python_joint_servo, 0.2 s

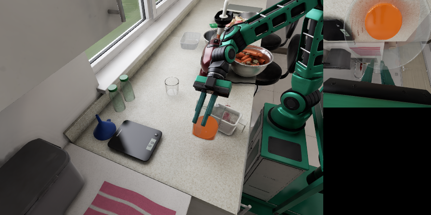R joints 36 10 60 119 -45 16 -30, 654 359 1101, 6 86 -50, -99 13 10, 22. Camera 585 756 1603, 33 -60 -73, -91 -41 -7
arm.servo_j([0.635, 0.177, 1.049, 2.082, -0.790, 0.281, -0.516])
arm.gripper.move(0.022)

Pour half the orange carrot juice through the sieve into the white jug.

arm.servo_j([0.673, 0.092, 1.064, 2.154, -0.909, 0.222, -0.555])
arm.gripper.move(0.000)
